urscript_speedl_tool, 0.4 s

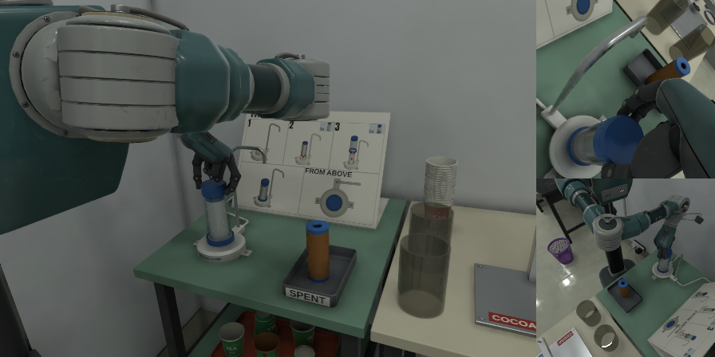R -144 332 823, -13 99 3, 97 13 -18, 52, tips 16 10 125, 24 77 125, 6 78 126, -10 43 56, -22 42 51. Camera 499, -3 37 93, 100 7 0

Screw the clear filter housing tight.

speedl(in_tool([0.003, 0.002, 0.000, 0.00, -0.13, -0.88]), a=5)
rq_move(100)
set_thumb([0.000, -0.021, 0.001])
set_index([0.001, 0.016, 0.000])
set_middle([0.000, 0.015, 0.001])
set_ring([0.000, 0.000, 0.000])
set_little([0.000, 0.000, 0.000])
